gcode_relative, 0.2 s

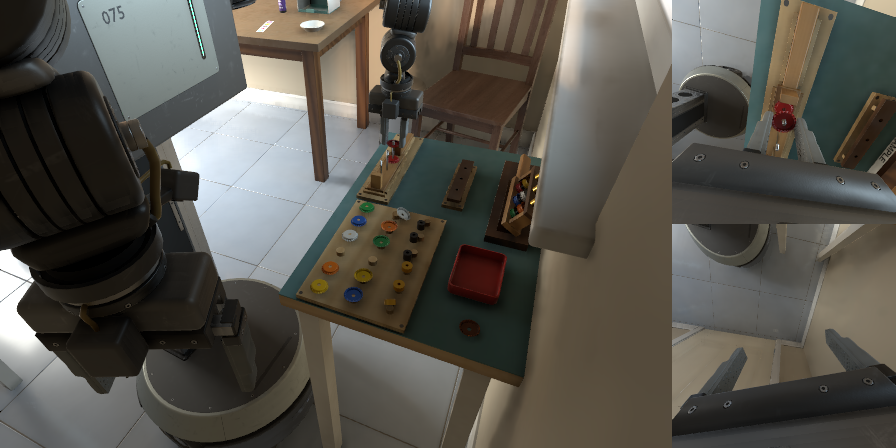R 480 -370 272, 0 0 -100, 88 47 0, 110. L 375 366 68, 0 0 -100, 100 8 0, 31. Camera 696 -455 588, -39 64 -66, 88 48 -5

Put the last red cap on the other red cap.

T2 G91 G1 X0.1 Y-0.2 Z-4.9 A0.0 B0.0 C0.0 S0.0
